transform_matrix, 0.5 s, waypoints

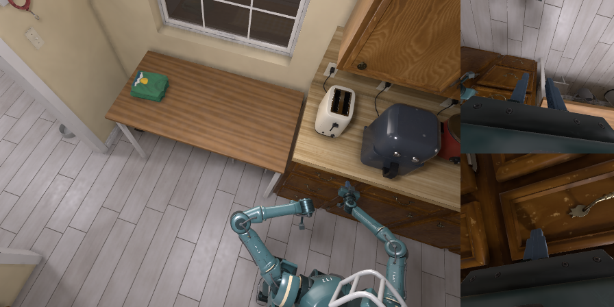R 733 -77 808, 88 -1 -48, 1 100 0, 0. L 398 225 993, 13 0 -99, 0 100 0, 33. Base. Camera 16 476 2278, 40 13 -91, 34 -94 2
right matrix: -0.476 0.012 0.879 0.733 0.010 1.000 -0.008 -0.077 -0.879 0.005 -0.476 0.808; gripper: 0.000
left matrix: -0.991 -0.001 0.133 0.398 0.000 1.000 0.002 0.225 -0.133 0.002 -0.991 0.993; gripper: 0.033
base: 0.000 0.000 0.000

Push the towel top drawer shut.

right matrix: -0.491 0.005 0.871 0.683 0.004 1.000 -0.003 -0.076 -0.871 0.002 -0.491 0.820; gripper: 0.011
left matrix: -0.991 -0.001 0.133 0.399 0.000 1.000 0.002 0.225 -0.133 0.002 -0.991 0.993
